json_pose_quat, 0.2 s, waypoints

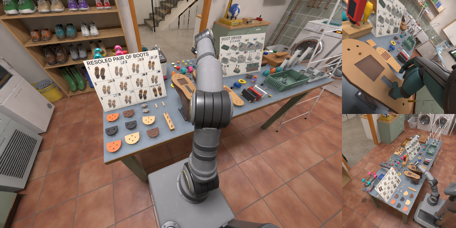R 431 -273 212, 1 0 -100, 0 -100 0, 17, tips 14 19 91, 14 60 91, 5 37 62. Base. Head -22 50. Camera 10 132 552, 60 -24 -76, -37 -93 0
{"arm": {"position": [0.431, -0.273, 0.212], "rotation": [0.001, -1.000, 0.002, -0.003], "gripper": 0.017, "thumb": [0.014, 0.019, 0.091], "index": [0.014, 0.060, 0.091], "middle": [0.005, 0.037, 0.062]}, "base": [0.000, 0.000, 0.000], "head": [-0.382, 0.872]}

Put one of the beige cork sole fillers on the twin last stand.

{"arm": {"position": [0.431, -0.274, 0.212], "rotation": [0.002, -1.000, 0.002, -0.003], "index": [0.014, 0.060, 0.092]}, "base": [0.003, -0.022, 0.000], "head": [-0.382, 0.871]}
